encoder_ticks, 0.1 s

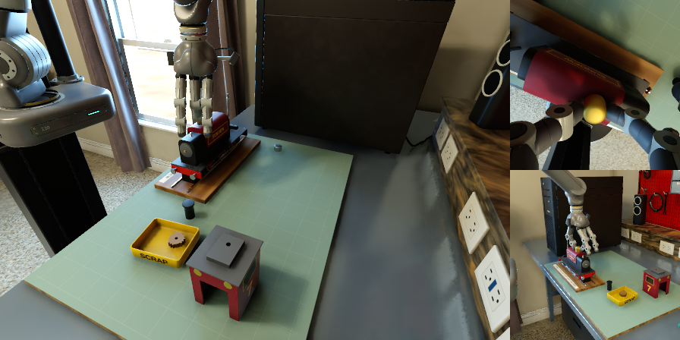R joints -42 13 -16 115 -12 61 65, 466 214 189, 0 0 -100, 54 -84 0, 21, tips 0 -24 175, 30 94 176, 0 21 177, -30 94 176. Torso joints 772. Base. Camera 938 -273 456, -44 71 -55, 84 54 2
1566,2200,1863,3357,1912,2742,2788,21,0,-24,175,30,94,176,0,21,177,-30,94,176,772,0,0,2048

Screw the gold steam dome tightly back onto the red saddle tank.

1533,2202,1826,3359,1923,2743,3056,6,0,-9,170,30,94,176,0,-1,168,-30,94,176,772,0,0,2048
